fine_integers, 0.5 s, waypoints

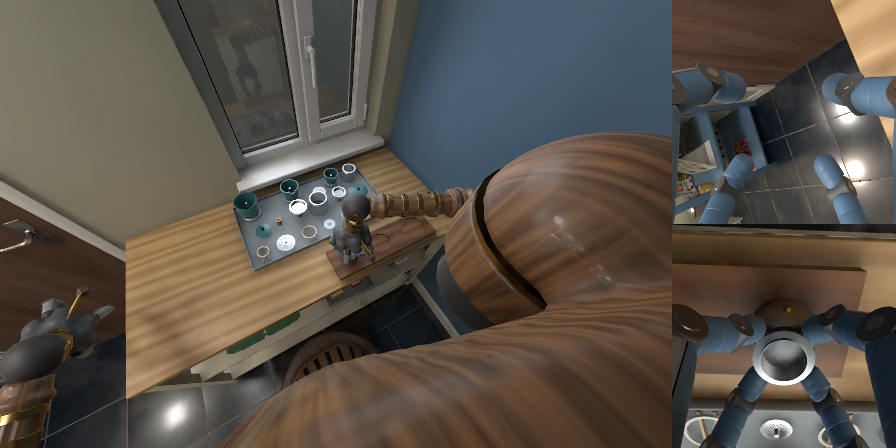R 408 -268 77, 1 0 -100, 70 72 1, 48, tips 0 -35 179, 34 0 179, 0 34 178, -33 0 178. L 560 578 154, 59 40 -70, 28 -92 -29, 90, tips 0 55 179, 54 0 179, 0 -55 179, -54 0 179. Base. Head -29 57. Camera 95 -33 859, 48 -27 -83, -48 -88 0
40780,-26801,7659,11818,29054,60,4846,0,-3451,17902,3386,26,17858,40,3355,17806,-3294,-14,17795,56009,57804,15417,-25886,-2344,-9445,8978,0,5486,17871,5442,3,17861,-1,-5451,17873,-5435,3,17862,0,0,0,-5005,9863

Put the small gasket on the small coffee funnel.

40774,-26773,6978,11834,29084,53,6167,0,-4030,17946,4087,26,17902,39,4030,17888,-4096,-14,17913,56042,57772,15421,-25875,-2342,-9458,8990,0,5484,17875,5419,3,17820,-1,-5431,17907,-5412,3,17820,13,16,3,-5001,9863
